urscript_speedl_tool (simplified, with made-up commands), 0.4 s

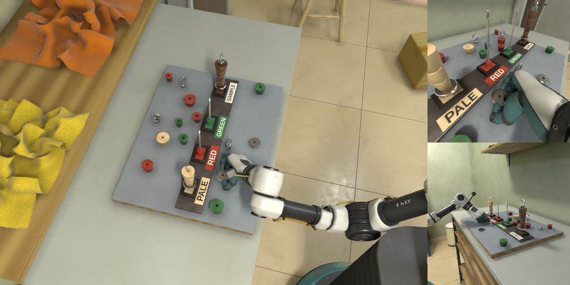R 25 1139 560, -49 87 -6, -11 0 99, 21, tips 16 21 106, 17 71 107, 6 44 71, -10 40 63, -21 39 57. Base. Camera 1162, 0 86 52, 100 0 0

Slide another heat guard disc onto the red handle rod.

speedl(in_tool([0.085, 0.013, -0.129, 0.02, -0.01, -0.02]), a=5)
rq_move(240)
set_thumb([0.000, 0.000, 0.000])
set_index([0.000, 0.000, 0.000])
set_middle([0.000, 0.000, -0.010])
set_ring([0.000, 0.002, -0.007])
set_little([-0.001, 0.003, -0.007])
set_base([0.000, 0.000, 0.000])
